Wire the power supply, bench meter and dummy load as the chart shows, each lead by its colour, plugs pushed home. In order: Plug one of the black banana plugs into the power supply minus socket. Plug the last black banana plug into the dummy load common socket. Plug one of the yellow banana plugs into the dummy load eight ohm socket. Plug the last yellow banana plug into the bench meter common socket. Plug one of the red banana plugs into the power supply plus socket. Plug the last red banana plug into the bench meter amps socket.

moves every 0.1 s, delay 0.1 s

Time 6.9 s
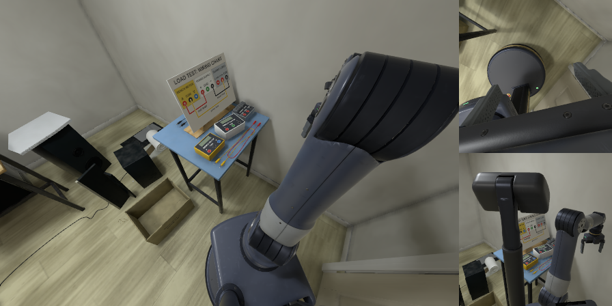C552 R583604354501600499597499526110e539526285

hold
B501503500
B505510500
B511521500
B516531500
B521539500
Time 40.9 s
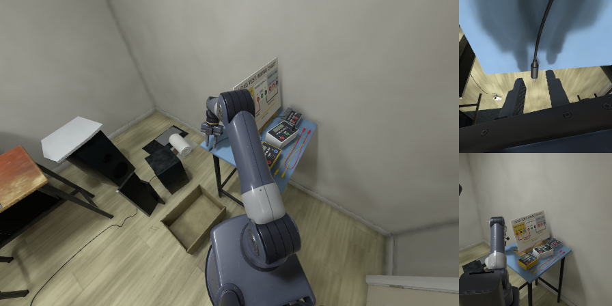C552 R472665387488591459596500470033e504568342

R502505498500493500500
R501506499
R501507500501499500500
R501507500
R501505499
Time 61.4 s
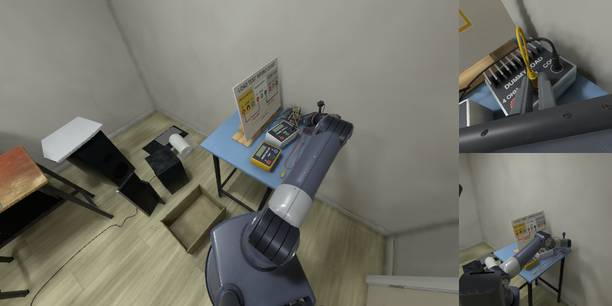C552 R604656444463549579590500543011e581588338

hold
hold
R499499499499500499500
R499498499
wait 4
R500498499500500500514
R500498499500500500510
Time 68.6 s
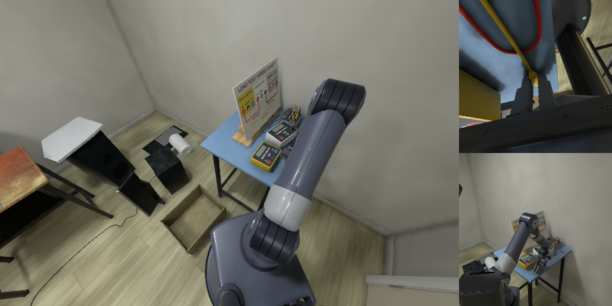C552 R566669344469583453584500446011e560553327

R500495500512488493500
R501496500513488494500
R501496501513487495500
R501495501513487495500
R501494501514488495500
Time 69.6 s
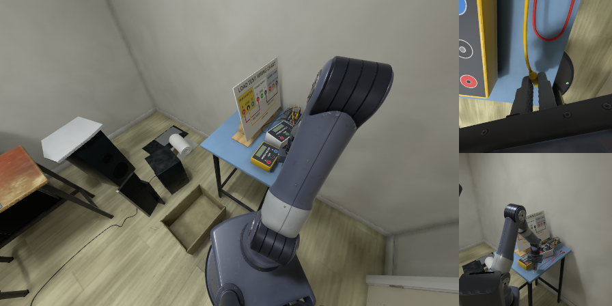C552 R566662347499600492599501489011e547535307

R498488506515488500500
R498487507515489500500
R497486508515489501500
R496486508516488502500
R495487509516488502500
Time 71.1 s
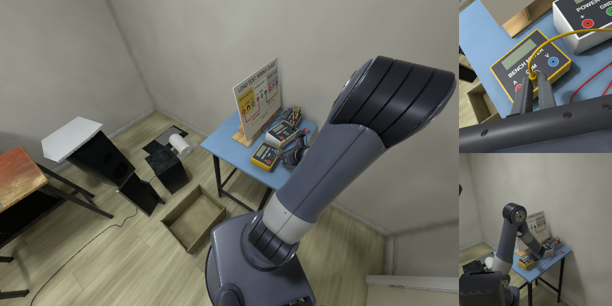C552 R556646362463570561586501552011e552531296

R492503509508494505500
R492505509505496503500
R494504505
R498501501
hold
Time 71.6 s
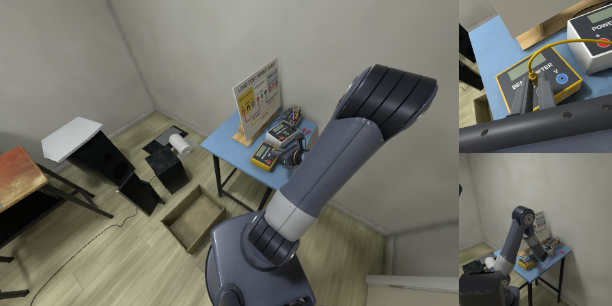C552 R552648367451558565580500560011e560537303

hold
R500501500
R501503499
R502504499
R502504499
R501504499
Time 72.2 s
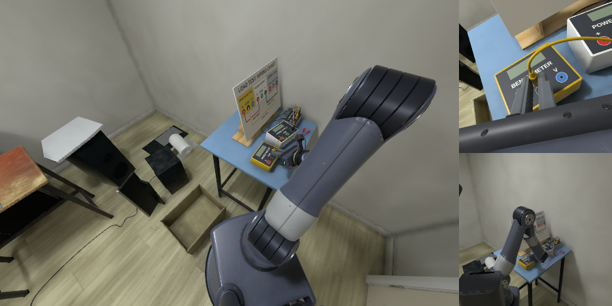C552 R553649366451558565580500560011e561537304

R500505499
R500505499
R500505499
R500505500
R500506500
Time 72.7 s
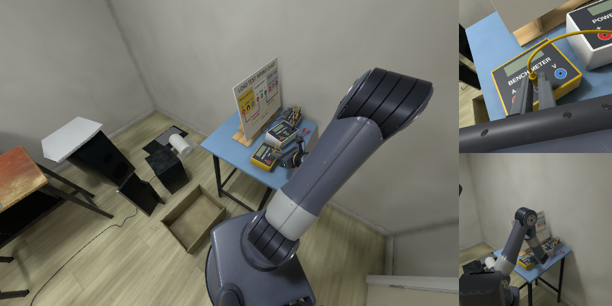C552 R553652366451558565580500560011e563539306

R500506500
R500507500
R500506500
R499507500
R499508500
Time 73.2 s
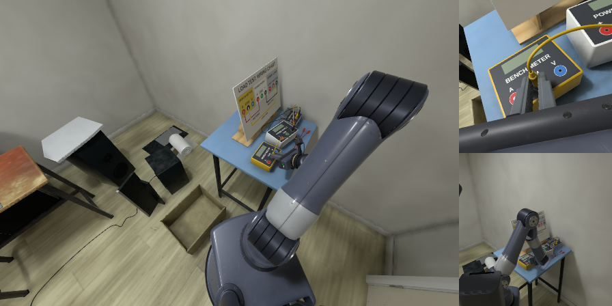C552 R553654366451557566580500560011e565541308

R499508500
R500500500500500500500
hold
R499500500499500499500
hold
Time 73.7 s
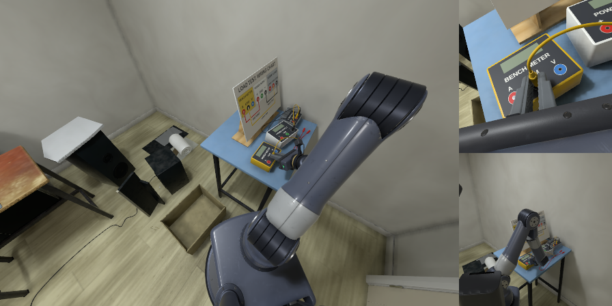C552 R553655366450556566580500560011e565542308

hold
hold
R500499500499499500500
R500498500
R500498500500500500500
hold
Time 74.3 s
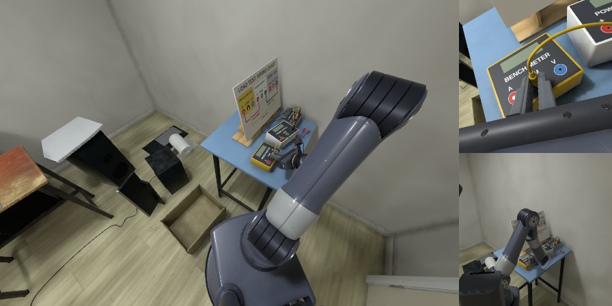C552 R553655366450558565580500561011e565541308

hold
R500500500500500500500
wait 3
R500500500500500500515
R500500500500500500510
hold
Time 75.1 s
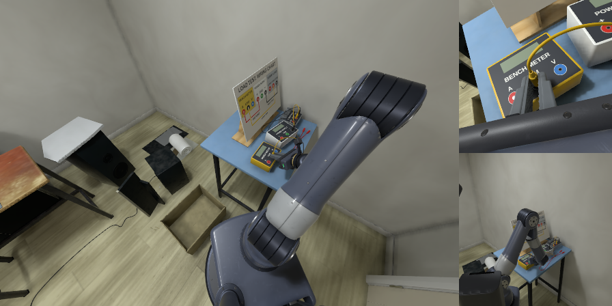C552 R553655366451558565580500561016e564541308

hold
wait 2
R507495495499497499500
R514491491497494497500
R516493493495490495500
R515497499493486493500
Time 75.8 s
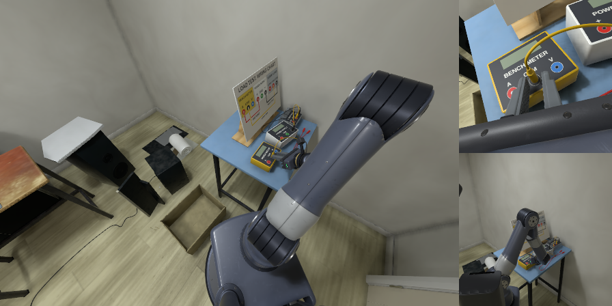C552 R556653364449560561577500564021e564540306

R515499503492485491500
R515500504492485491500
R517500506492485491500
R519500508493485490500
R521500510494485489500
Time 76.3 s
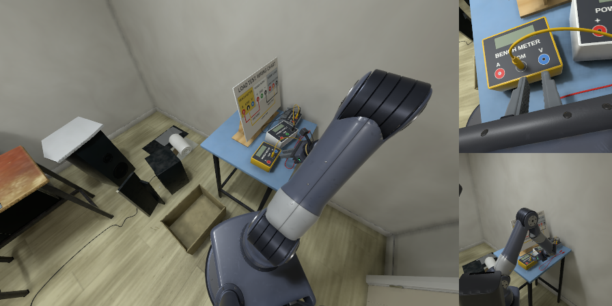C552 R564653365446574540559500581021e564540307

R522500511495485489500
R522501513496485489500
R523501515496485489500
R524501517496485489500
R525501518497484488500
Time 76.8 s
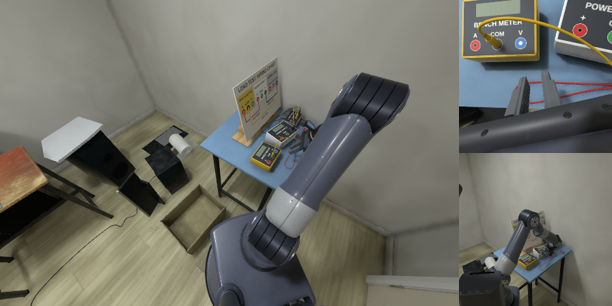C552 R578653372456589515531499595021e565545314

R525501519498485488500
R525501521499485488500
R525502522500485488500
R525502523500485488500
R524502524501485488500
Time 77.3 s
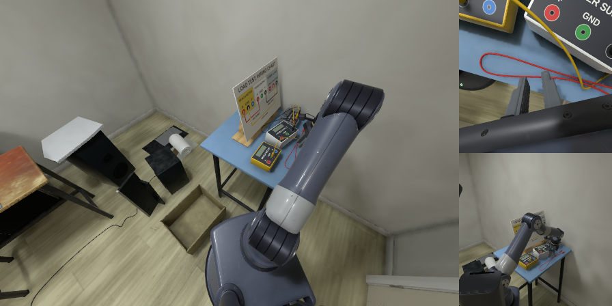C552 R592654384475597501502499600021e566553323

R522502524502485488500
R522503525503485488500
R521503525503485488500
R519504525503485488500
R517504525504485488500
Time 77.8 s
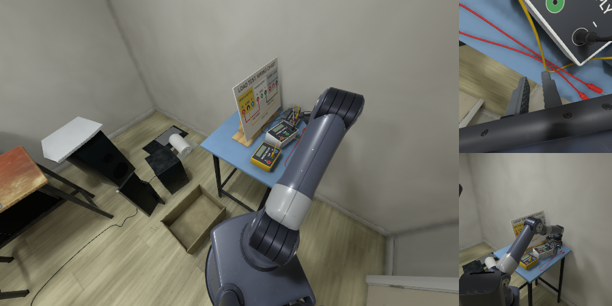C552 R604655397497600500473499596021e567562332

R515504524505484489500
R514504524506484489500
R513505523507485489500
R510505521507485490500
R508505520507485490500
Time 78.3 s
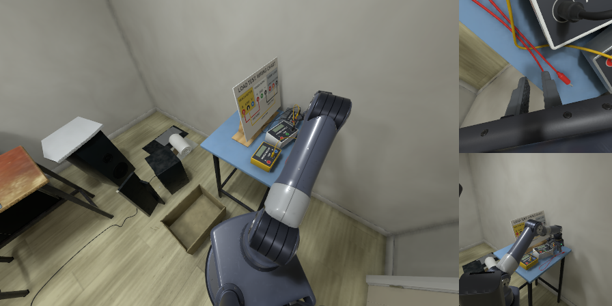C552 R613658411516598511446499584021e566568336

R506506519508485491500
R505505516508486492500
R504505514507488493500
R503506513506491495500
R503507512504495497500
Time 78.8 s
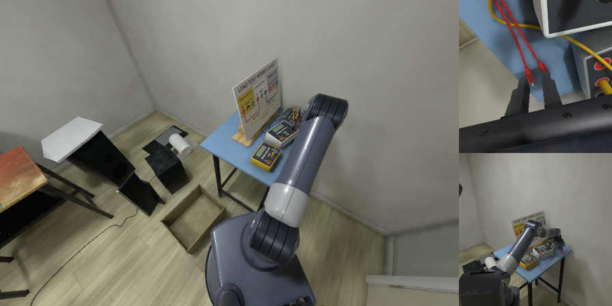C552 R616661421526592529425500566021e566569338

R502503507
R500501502
hold
hold
hold
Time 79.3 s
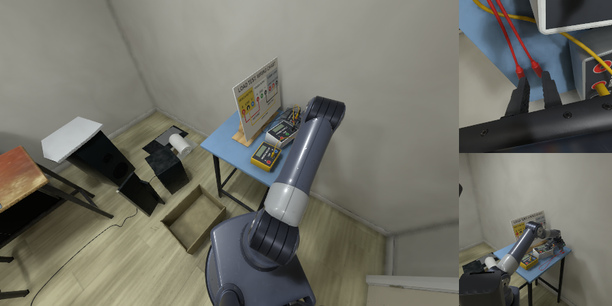C552 R617664425526590533422499563021e567572339

hold
R499498499
R499498498
hold
R500499499
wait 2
R499502502500499500500
R499505505500498500500
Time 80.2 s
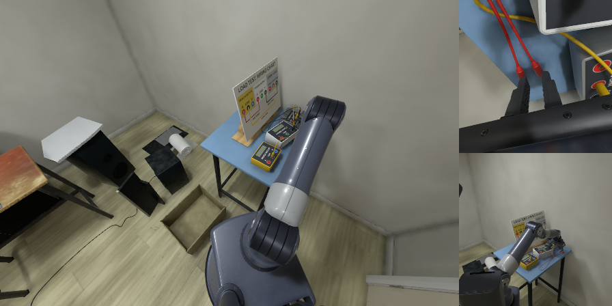C552 R617663425526590533422499563021e567572339

R499507505
R499507503499499500500
R500507501
R500507499
R500507498
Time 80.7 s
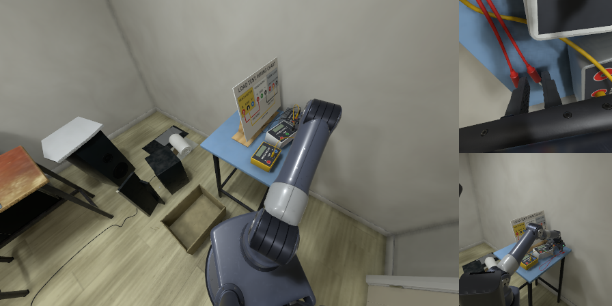C552 R617667427526591533421500561021e567576341

R500505499
R500502499
hold
hold
R500501499500500500479
hold
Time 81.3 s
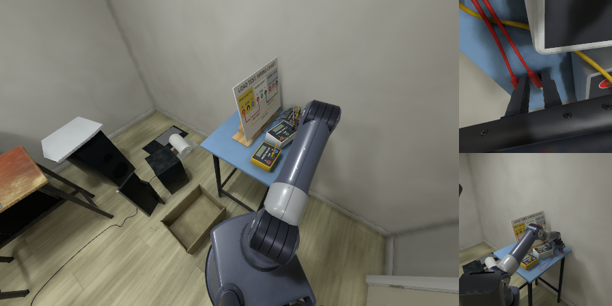C552 R617669427526591533421500561021e567577342

R499501500
hold
hold
hold
R496491493499502502500
R493482487496505504500
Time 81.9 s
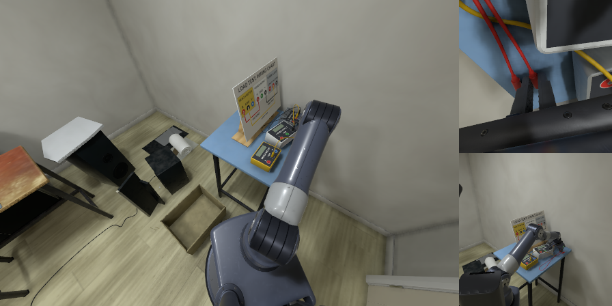C552 R617669427526591533421500561011e567577342

R494479485493509506500
R494484486491512508500
R494485486491513510500
R494485485491513511500
R494485484491513511500
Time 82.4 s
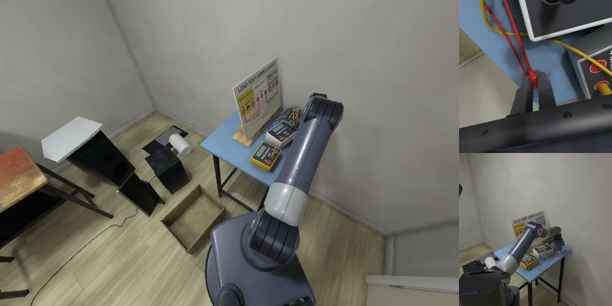C552 R614661420519597517433500574011e567573340

R492485485491512512500
R491484485492512512500
R491484485493512512500
R490484485493513513500
R488484486494513514500
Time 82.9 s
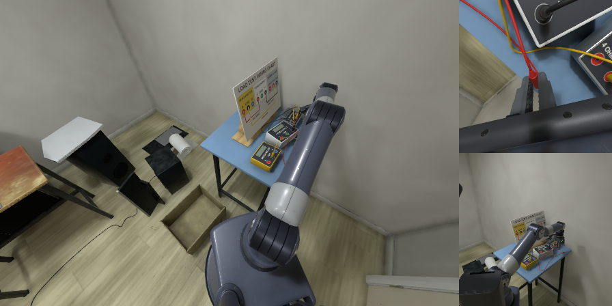C552 R610652412499600500453500588011e570576340

R487484486495512514500
R486484486495512514500
R485485487496512515500
R484486489497512515500
R483486489497512515500
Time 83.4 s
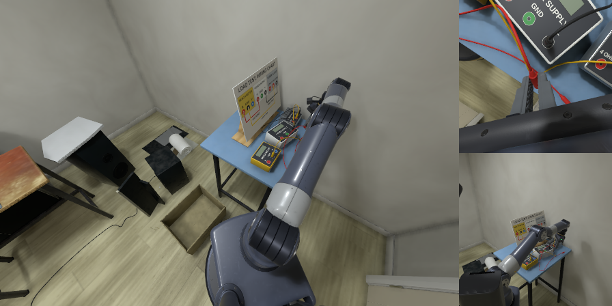C552 R602645405472596493475499597011e574577338

R481487489498512515500
R480489490498512515500
R480490491499512515500
R479492492500511515500
R478493492501511515500
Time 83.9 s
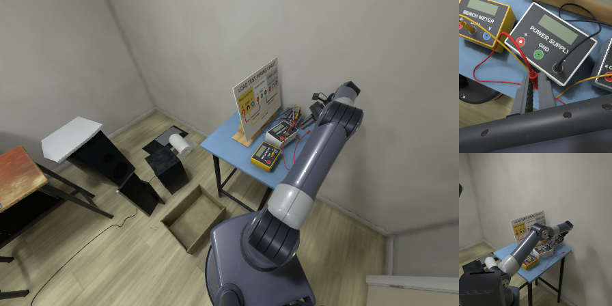C552 R592639400446584499498500600011e576572333

R478495493501512515500
R478497494502512515500
R477501495503512515500
R478504496503511515500
R478506496504510514500
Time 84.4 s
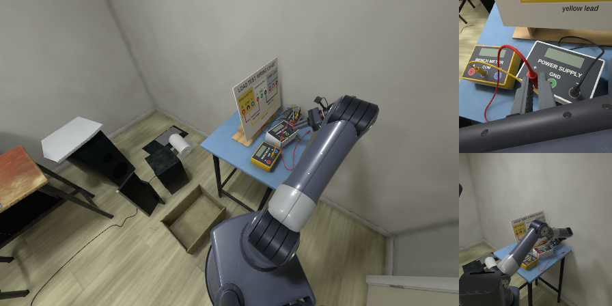C552 R580637396426565516520499598011e576564327

R479510497504509512500
R482513497502506507500
R486513497
R491508498
R496503499500500500500
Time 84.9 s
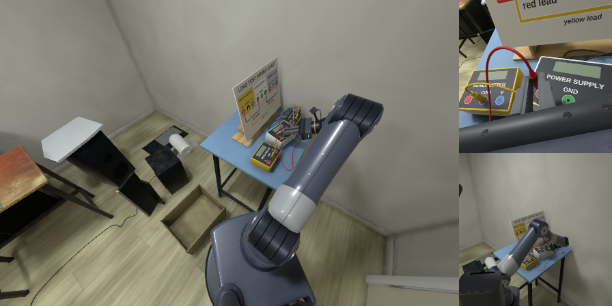C552 R570643395418550529533500594011e576562326

hold
hold
hold
R501500499501500502500
R502501499502500503500
R502502499502500504500
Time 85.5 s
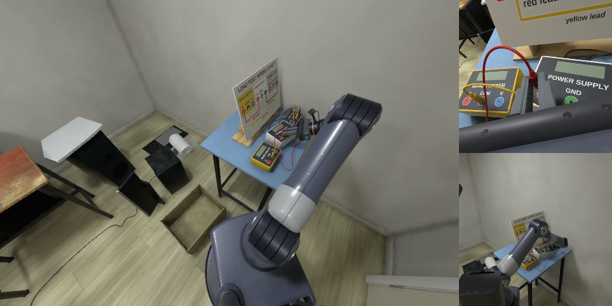C552 R569644395418549529533500594011e576563326

R501502499501500504500
R501502499501500504500
R501502499501500503500
R501503500501500502500
R500504500
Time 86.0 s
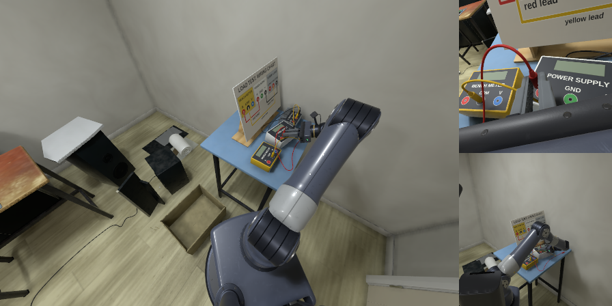C552 R570646395415542530533500594011e579567327

R499505499
R499505499
R500505499
R500505499
R500506499
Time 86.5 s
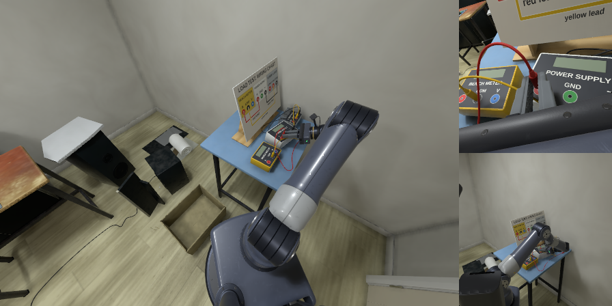C552 R570648395414541530533500594011e580569328

R500506500
R500506500
R499507500
R499508500
R499508500
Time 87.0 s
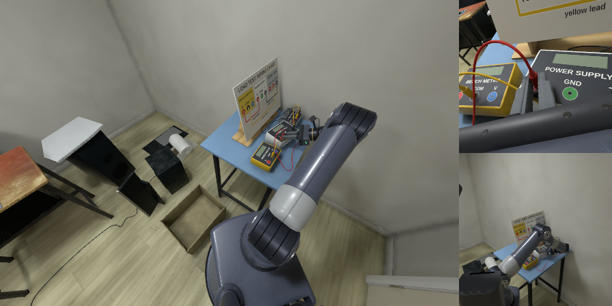C552 R570651395414541530533500594011e580571329

R499508500
R500500500
hold
hold
R500500500500500500500
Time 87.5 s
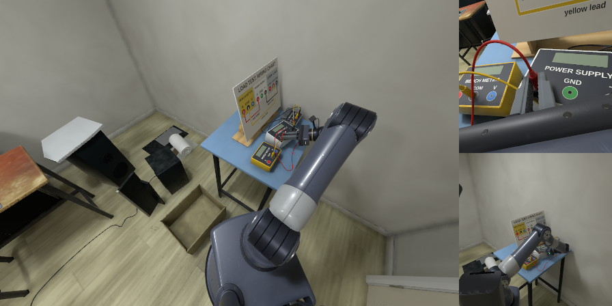C552 R570651395414541530533500594011e580571329

hold
hold
R500499499
R500498499500500499500
hold
hold
